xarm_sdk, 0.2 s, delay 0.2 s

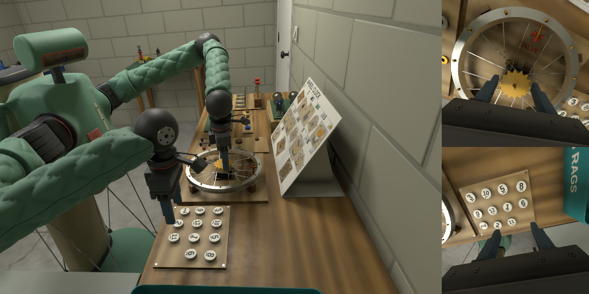R 582 -465 128, 0 0 -100, 1 -100 0, 62. L 671 -147 61, 0 0 -100, 20 -98 0, 68. Base. Camera 780 -947 559, -13 87 -48, 99 10 -8
right.set_servo_cartesian([582.1, -465.0, 128.2, 179.9, 0.1, 0.8])
right.set_gripper_position(479)
left.set_servo_cartesian([671.3, -146.7, 61.0, -179.9, -0.2, 11.7])
left.set_gripper_position(522)
base.move(0.0, 0.0, 0.0)

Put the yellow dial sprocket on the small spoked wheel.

right.set_servo_cartesian([582.1, -464.7, 128.2, 179.9, 0.0, 0.8])
left.set_servo_cartesian([671.2, -146.6, 56.5, -179.9, -0.2, 11.7])
left.set_gripper_position(446)
